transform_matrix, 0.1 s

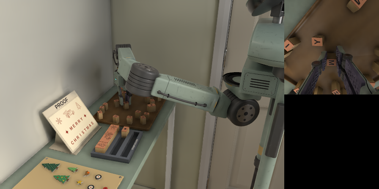R 749 -115 43, 0 0 -100, -61 -80 0, 21. Base. Camera 170 936 633, 38 -82 -42, -91 -42 0
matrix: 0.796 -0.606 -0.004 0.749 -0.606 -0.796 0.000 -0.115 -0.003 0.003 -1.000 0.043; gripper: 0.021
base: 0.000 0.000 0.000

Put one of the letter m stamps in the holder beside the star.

matrix: 0.796 -0.605 -0.004 0.749 -0.606 -0.796 0.000 -0.115 -0.004 0.003 -1.000 0.060; gripper: 0.000
